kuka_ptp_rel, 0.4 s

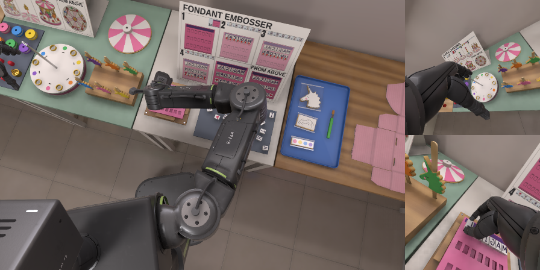R joints 75 40 -103 109 29 -70 117, 534 -118 54, 11 23 -97, 91 -41 0, 7, tips 13 26 104, 13 53 105, 6 37 53, -8 35 48, -18 34 43. L joints 132 54 -114 116 83 -70 62, 511 205 350, 0 0 -100, -100 0 0, 81, tips 13 10 103, 18 -89 104, 3 -90 105, -11 -90 102, -24 -88 86. Torso joints 781. Base. Camera 140 -239 909, 20 -2 -98, -17 -99 -1

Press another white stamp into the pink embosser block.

R: PTP_REL {A1 -2.13, A2 0.29, A3 0.03, A4 -0.64, A5 -2.76, A6 1.27, A7 2.34}
R: GRIP(0.0)
